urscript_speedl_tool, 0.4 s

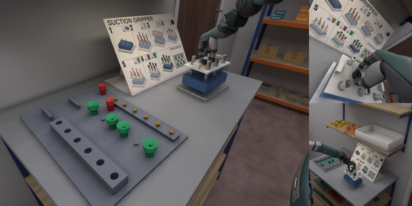R 214 228 691, 0 100 0, -48 0 88, 10, tips 10 29 125, 21 62 126, 6 45 70. Base. Camera 365, 3 54 84, 100 -5 0

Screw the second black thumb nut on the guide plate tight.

speedl(in_tool([0.000, 0.000, 0.000, 0.00, 0.00, 0.00]), a=5)
rq_move(226)
set_thumb([-0.007, -0.052, 0.012])
set_index([-0.010, 0.051, 0.015])
set_middle([0.000, 0.000, 0.000])
set_base([0.000, 0.000, 0.000])
